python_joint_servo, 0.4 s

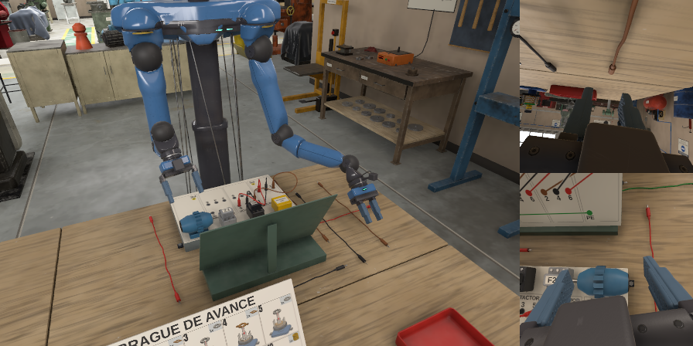R joints -7 -2 131 9 -92 -12, 500 -126 222, 57 23 -79, 38 -93 0, 94. L joints 39 14 76 32 -46 135, 594 526 72, 78 14 -61, -15 99 4, 36. Torso joints 786. Base. Camera 1445 -60 846, -84 17 -51, 21 98 -2
right.servo_j([-0.128, -0.031, 2.286, 0.157, -1.606, -0.203])
right.gripper.move(0.094)
left.servo_j([0.685, 0.239, 1.330, 0.562, -0.799, 2.353])
left.gripper.move(0.036)
torso.move(0.786)
base.move(0.000, 0.000, 0.000)

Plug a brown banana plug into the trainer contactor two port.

left.servo_j([0.688, 0.261, 1.278, 0.563, -0.774, 2.397])
